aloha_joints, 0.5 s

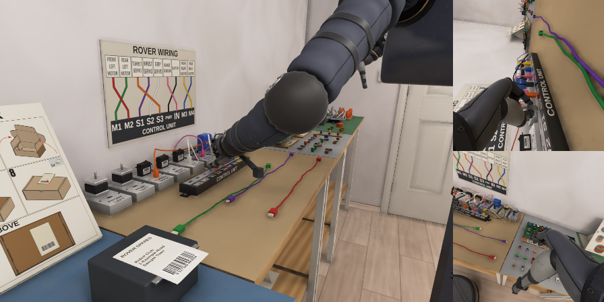R joints 87 82 -92 117 99 -46 13, 464 -277 289, -13 32 -94, 92 39 0, 96, tips 15 -12 123, 21 106 124, 4 106 125, -13 107 122, -28 104 102. L joints -16 52 -17 101 21 -3 -28, 482 347 48, 70 25 -66, -50 84 -22, 0, tips 11 -36 123, 16 -56 126, 7 -45 62, -10 -44 56, -22 -42 51. Torso joints 813. Base. Camera -299 825 335, 80 -54 -25, -55 -83 2
[-0.284, 0.908, -0.289, 1.771, 0.365, -0.051, -0.485, 0.00, 0.011, -0.036, 0.123, 0.016, -0.056, 0.126, 0.007, -0.045, 0.062, -0.010, -0.044, 0.056, -0.022, -0.042, 0.051, 1.521, 1.434, -1.602, 2.035, 1.735, -0.801, 0.228, 1.00, 0.015, -0.012, 0.123, 0.021, 0.106, 0.124, 0.004, 0.106, 0.125, -0.013, 0.107, 0.122, -0.028, 0.104, 0.102, 0.813, 0.000, 0.000, 0.000]

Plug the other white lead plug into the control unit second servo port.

[-0.285, 0.912, -0.305, 1.734, 0.377, 0.014, -0.474, 0.00, 0.025, -0.069, 0.107, 0.024, -0.019, 0.105, 0.007, -0.045, 0.062, -0.010, -0.044, 0.056, -0.022, -0.042, 0.050, 1.522, 1.431, -1.601, 2.036, 1.731, -0.803, 0.233, 1.00, 0.015, -0.012, 0.123, 0.021, 0.106, 0.124, 0.004, 0.106, 0.125, -0.013, 0.107, 0.122, -0.028, 0.104, 0.102, 0.813, 0.000, 0.000, 0.000]
